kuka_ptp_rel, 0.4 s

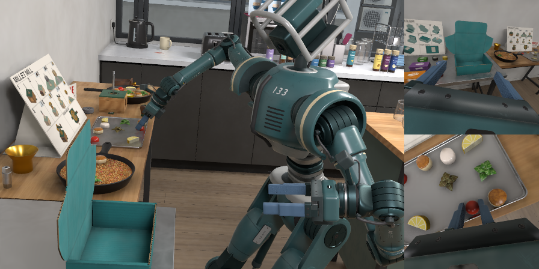R joints 37 107 -65 116 -121 40 63, 370 -551 21, 47 -26 -85, -50 -87 -1, 31. L joints -16 37 66 117 110 -80 132, 343 448 222, 83 -53 -17, -56 -82 -15, 110. Torso joints 405. Base. Camera 764 1106 621, -35 -87 -34, -94 34 8

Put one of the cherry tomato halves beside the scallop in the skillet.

R: PTP_REL {A1 1.24, A2 2.03, A3 5.17, A4 2.75, A5 5.96, A6 4.69, A7 -3.99}
R: GRIP(28.1)
L: PTP_REL {A1 0.01, A2 0.02, A3 -0.06, A4 -0.03, A5 -0.03, A6 0.03, A7 -0.01}
